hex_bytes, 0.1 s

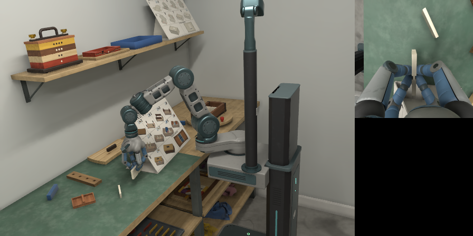R -261 735 1358, -1 100 0, -48 0 88, 12, tips 0 -15 156, 16 0 156, 0 16 156, -15 0 156. Base. Camera 817, -3 35 94, 100 9 0

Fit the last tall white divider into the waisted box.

73E78E7077F77FC799FFF800800800800800800800800800800800800800800800
